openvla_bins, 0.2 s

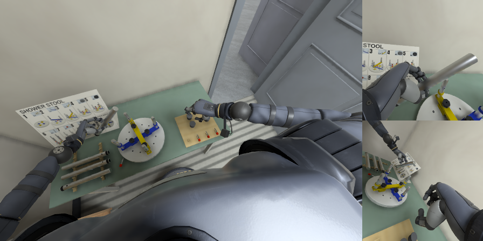R 54 -19 596, -37 29 88, -84 -51 -19, 14, tips 17 26 106, 17 67 107, 6 44 74, -10 40 66, -22 39 59. L -434 20 673, 55 -14 82, 52 83 -21, 22, tips 15 -28 124, 24 -65 125, 6 -66 125, -10 -43 56, -22 -42 51. Base. Head -20 62. Camera 820, 0 -47 -88

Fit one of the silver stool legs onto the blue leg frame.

128 128 128 128 128 128 38 128 128 128 128 128 128 128 128 128 128 128 128 128 128 128 162 111 130 136 150 115 19 128 128 128 128 128 128 128 128 128 128 128 128 128 128 128 128 128 128 128 128
